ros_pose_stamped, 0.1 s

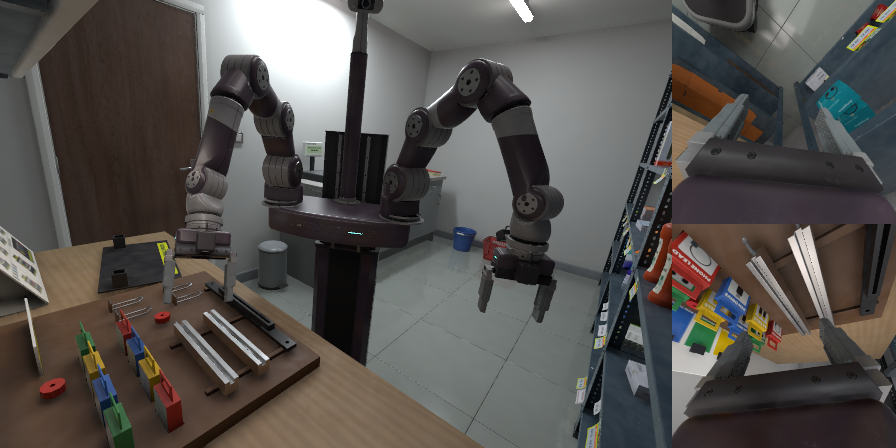R 516 -153 136, 47 23 -85, -66 73 -17, 94. L 323 433 124, 0 0 -100, 0 100 0, 94. Base. Camera 948 197 438, -94 -21 -28, -24 97 7
right_pose: {position: {x: 0.5156, y: -0.1530, z: 0.1361}, orientation: {x: -0.367, y: 0.890, z: 0.015, w: 0.271}}
right_gripper: {position: 0.0940}
left_pose: {position: {x: 0.3230, y: 0.4331, z: 0.1236}, orientation: {x: 0.000, y: -1.000, z: 0.001, w: 0.001}}
left_gripper: {position: 0.0940}
base: {forward: 0.0000, left: 0.0000, turn_left: 0.000}

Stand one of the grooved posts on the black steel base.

right_pose: {position: {x: 0.5032, y: -0.1315, z: 0.1132}, orientation: {x: -0.440, y: 0.851, z: 0.092, w: 0.273}}
left_pose: {position: {x: 0.3225, y: 0.4331, z: 0.1238}, orientation: {x: 0.000, y: -1.000, z: 0.000, w: 0.000}}
